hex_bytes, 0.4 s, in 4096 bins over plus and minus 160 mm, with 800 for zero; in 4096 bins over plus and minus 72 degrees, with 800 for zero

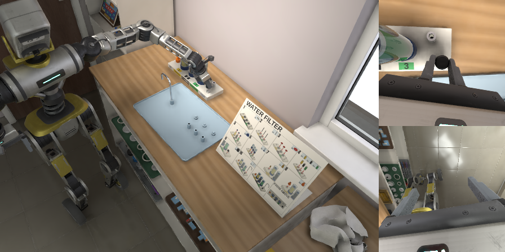R -608 813 582, 0 100 0, -67 0 -74, 110. L 105 1022 1230, 38 91 18, 42 0 -91, 28. Base. Camera 1111, 0 74 67, 100 0 0

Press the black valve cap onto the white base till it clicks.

8008008008008008000007AA8038DD800800800D37800800800
